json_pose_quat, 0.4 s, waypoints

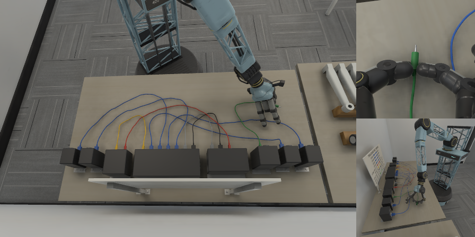R 830 198 32, 57 36 -74, 63 -77 10, 4, tips 0 -16 158, 30 94 176, 0 11 161, -30 109 170. Base. Camera 992 -383 976, -36 14 -92, 53 85 -7
{"arm": {"position": [0.830, 0.198, 0.032], "rotation": [0.075, -0.873, -0.329, -0.353], "gripper": 0.004, "thumb": [0.000, -0.016, 0.158], "index": [0.030, 0.094, 0.176], "middle": [0.000, 0.011, 0.161], "ring": [-0.030, 0.109, 0.170]}, "base": [0.000, 0.000, 0.000]}

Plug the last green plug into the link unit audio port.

{"arm": {"position": [0.840, 0.144, 0.086], "rotation": [-0.001, -0.916, -0.178, -0.360], "gripper": 0.000, "thumb": [0.000, -0.001, 0.148], "middle": [0.000, -0.013, 0.145], "ring": [-0.030, 0.105, 0.172]}}
